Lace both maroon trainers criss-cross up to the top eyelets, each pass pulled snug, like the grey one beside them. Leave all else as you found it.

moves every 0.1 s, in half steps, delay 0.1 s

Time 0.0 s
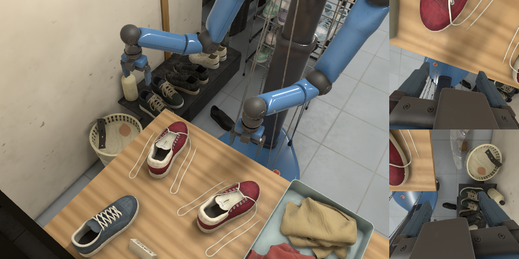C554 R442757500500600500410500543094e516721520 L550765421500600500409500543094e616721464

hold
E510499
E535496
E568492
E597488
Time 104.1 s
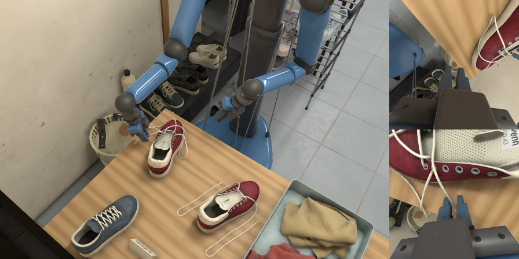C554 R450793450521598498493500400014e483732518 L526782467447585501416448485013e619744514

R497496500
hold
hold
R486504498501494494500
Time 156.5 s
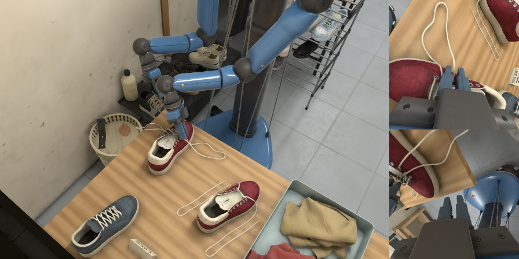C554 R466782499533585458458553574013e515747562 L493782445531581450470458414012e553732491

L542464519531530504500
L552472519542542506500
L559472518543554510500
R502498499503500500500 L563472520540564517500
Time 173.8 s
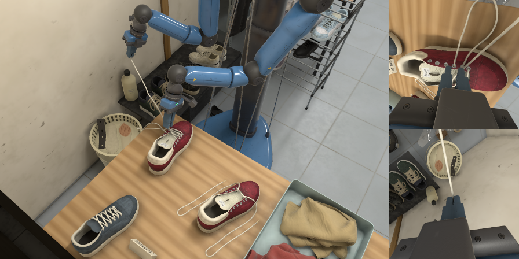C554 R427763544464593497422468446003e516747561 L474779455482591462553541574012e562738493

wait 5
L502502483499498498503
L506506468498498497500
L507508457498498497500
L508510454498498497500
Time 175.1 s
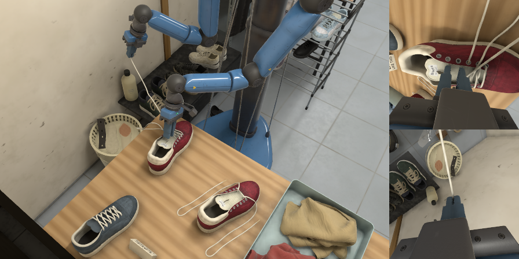C554 R427763544464593497422468446003e516747561 L476782444485591460553541574010e561736489

L511512522
L512510519
L506512508
L500514500
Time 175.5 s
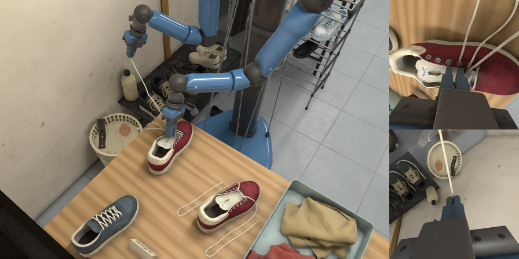C554 R427763544464593497422468446003e516747561 L478786448485590460553541574010e564738491

L497510500
L498506501
hold
hold
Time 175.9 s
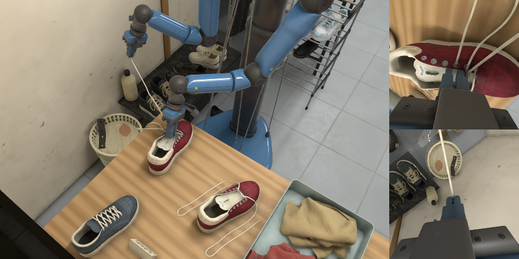C554 R427763544464593497422468446003e516747561 L478787448485590460553542574010e564738491

L498502501500500500490
hold
hold
hold
hold
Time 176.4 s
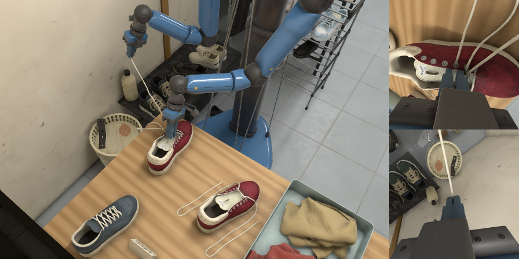C554 R427763544464593497422468446003e516747561 L478787448485590460553542574005e564738491

hold
L498502501
L499502498
L502504496
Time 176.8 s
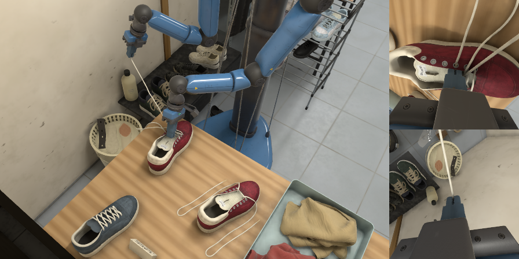C554 R427763544464593497422468446003e516747561 L477787448485590460553542574002e564738491

R500500500 L505506494
L507506492499500498500
L506500495493496490500
L506496498488490481500
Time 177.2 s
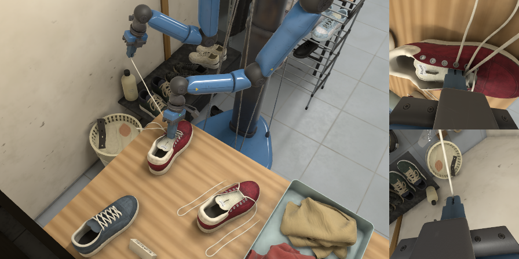C554 R427763544464593497422468446003e516747561 L478788447486590459553542574002e563738491

L504494499485488476500
L504492499483488478500
L504492502484488479500
L506492501484486479500
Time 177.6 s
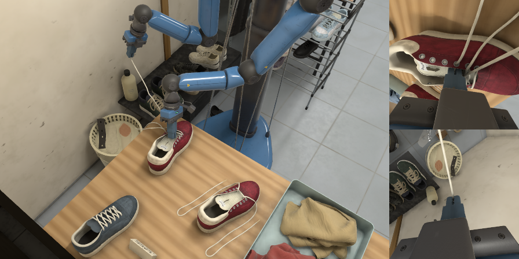C554 R427763544464593497422468446003e516747561 L479787447502586450553541574002e556734492

L507492500483486478500
L508492497484490479500
L508486494491500484500
L510480490497506492500
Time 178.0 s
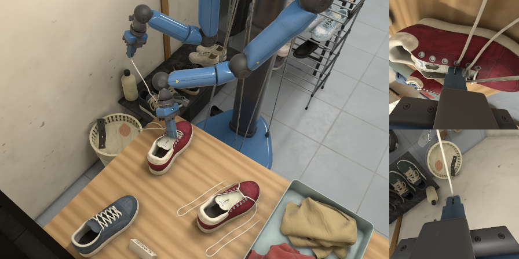C554 R427763544464593497422468446003e516747561 L481786446521578441553542574002e547728493

L520478483499506498500
L528476477
L534482475
L537490472
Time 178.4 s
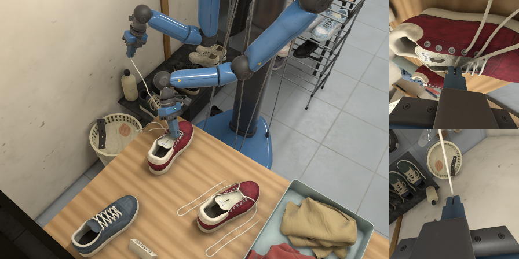C554 R427763544464593497422468446003e516747561 L484781443521576439557541571002e551731492

L532498476499500498500
L524502482499500498511
L513502490
hold
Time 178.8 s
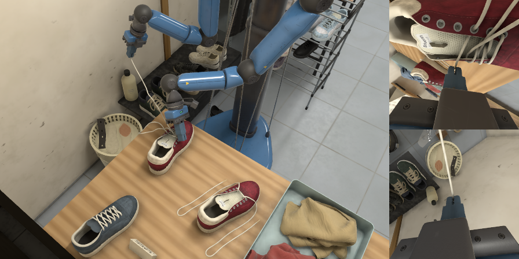C554 R427763544464593497422468446003e516747561 L492780437521576439557541571002e557735491

hold
L497500502503500500500
L487498512512498499500
L476498521522498499500
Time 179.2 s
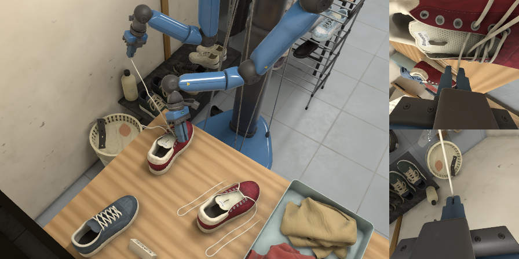C554 R427763544464593497422468446003e516747561 L491780438521576439557541571013e557734491

L468506521520506507500
L470514517515514516500
L478514514511516522500
L481510512508516524500
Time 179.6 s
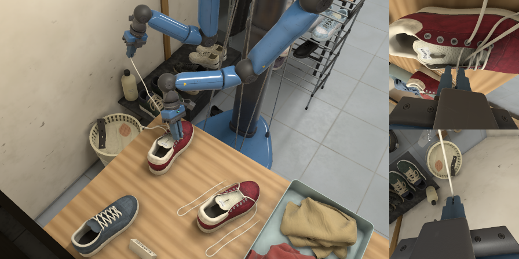C554 R427763544464593497422468446003e516747561 L485782442515585449559534574013e555733490

L486506508508514524500
L490502507508512521500
L494500505505508514500
hold
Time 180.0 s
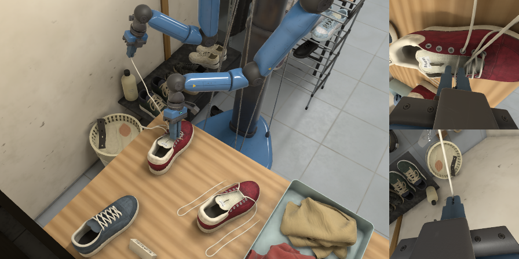C554 R427763544464593497422468446003e516747561 L482783444495589454560539570013e562737491

hold
hold
L502500499
hold
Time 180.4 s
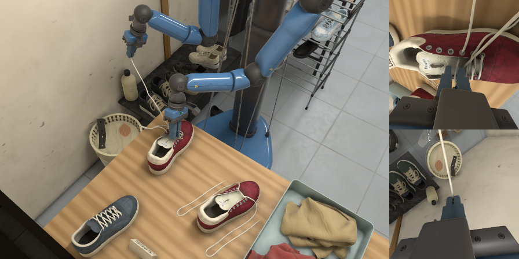C554 R427763544464593497422468446003e516747561 L482783444492589455560540569013e563738491

hold
hold
hold
L504500502500494503500
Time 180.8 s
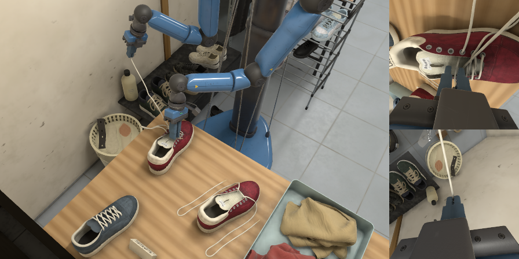C554 R427763544464593497422468446003e516747561 L482783444492589455560540569013e563738491

L508500501500488503500
L508502501500484503500
L504504499500486503500
L502502499500492503500
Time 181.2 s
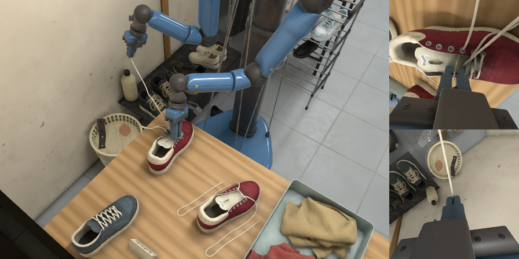C554 R427763544464593497422468446003e516747561 L483784444494589454554541573013e564738491

hold
hold
L500500500500500500487
hold
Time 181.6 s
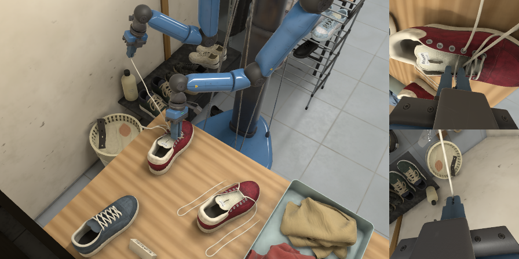C554 R427763544464593497422468446003e516747561 L483784444495589454551542575013e564738491

hold
hold
hold
hold
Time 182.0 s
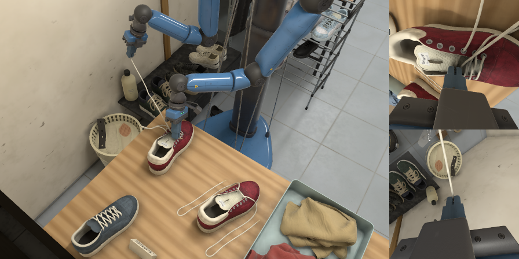C554 R427763544464593497422468446003e516747561 L483784444495589454551542575002e564738491

hold
L504494502
L508488504
L514482502
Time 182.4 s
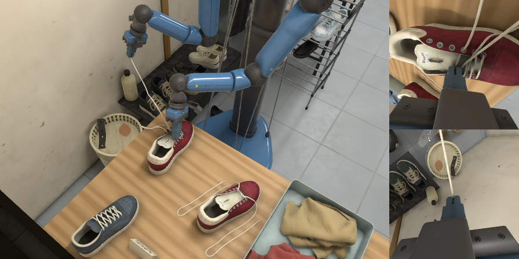C554 R427763544464593497422468446003e516747561 L484783444494589454551542575002e564738491

L520480497
L515488496
L507496500
hold
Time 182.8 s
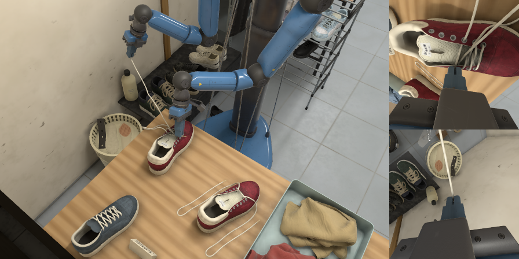C554 R427763544464593497422468446003e516747561 L487780444494589454551542575002e566739491

hold
hold
hold
L500500500
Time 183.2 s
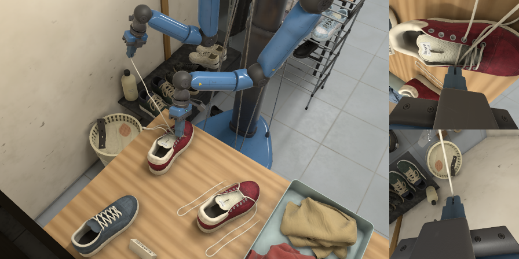C554 R427763544464593497422468446003e516747561 L487780444495589454551542575002e567739492

hold
hold
hold
hold
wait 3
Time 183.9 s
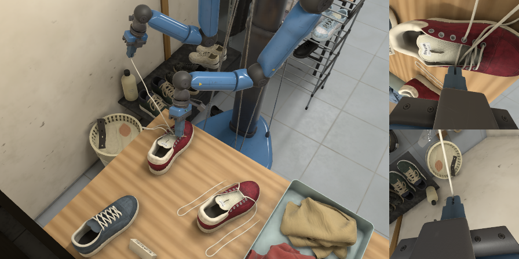C554 R427763544464593497422468446003e516747561 L487780444495589454551542575002e566739492

hold
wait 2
L530482493493494488500
L562464486486490478500
L583454480486486475500
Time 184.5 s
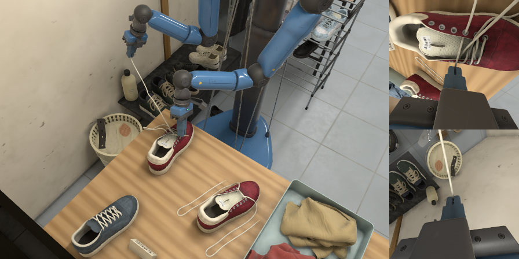C554 R427763544464593497422468446003e516747561 L491777443501587451551542575002e567739492

L597452472490484477500
L604458465497486482500
L607466459503490490500
L606472455509494498500
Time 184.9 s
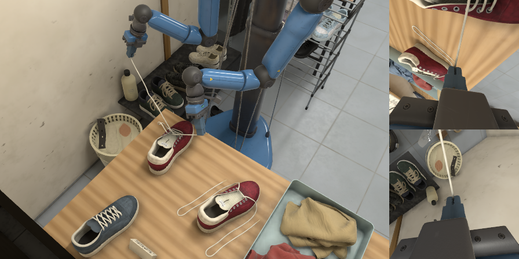C554 R427763544464593497422468446003e516747561 L512768437518583448549538578002e573742492

R499498498 L605476456510498503500
R488496487500496503500 L605476456506500505500
R470494470500490503500 L603476455505500506500
R448490451499482506500 L601478454503500508500
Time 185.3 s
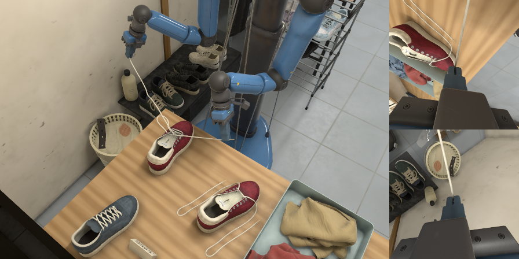C554 R425762542463593496424467444003e515747561 L536762427515587454547535581002e586745492

R432486436499474508500 L601478454500500507500
R423486425499470508500 L603478455499502506500
R420484420498470511500 L602478456498502507500
R422482423498472511500 L597478457496500505500
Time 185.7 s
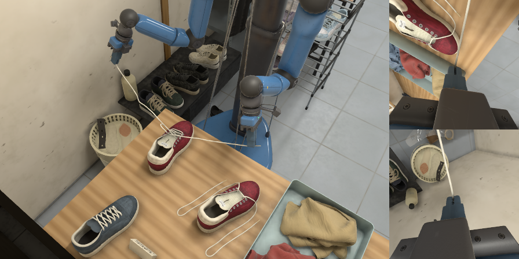C554 R407759526459590487440463429003e497746555 L561757416509589454546537581002e598747496

R430484430497476510500 L590480460494500502500
R443484448499480508500 L572486469494502502500
R455484464499484506500 L553494477
R466484475501490504500 L541498484498500501500
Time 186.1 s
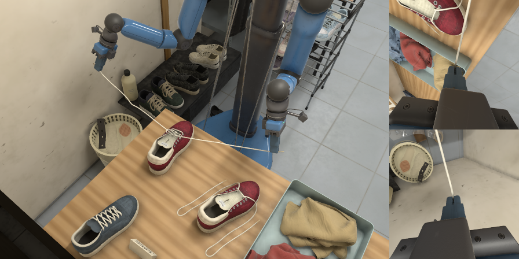C554 R394756513457588480454459421003e485742550 L577754408506587452546541579002e601747498

R475486484500494503500 L533500488500498503500
R486492491501496502500 L520500493
hold
R500500500500500500500
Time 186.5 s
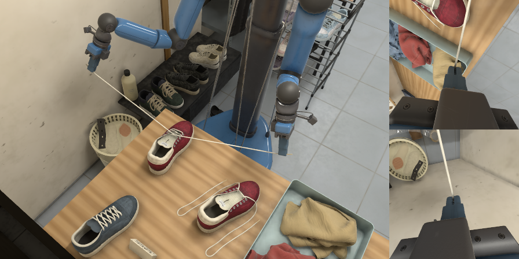C554 R391754511457588479457459419003e482741548 L582754407505587452545541579002e601747498

hold
hold
hold
hold
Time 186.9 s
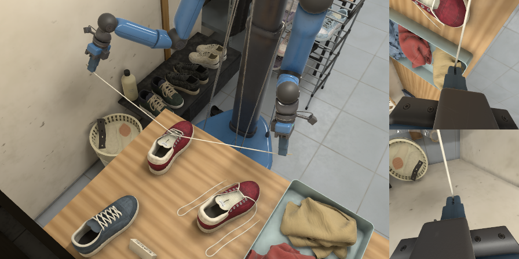C554 R391754511457588479457459419003e482741548 L582754407505587452545541579002e601747498

hold
hold
hold
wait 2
R521490502494508499500 L492500513507494512500
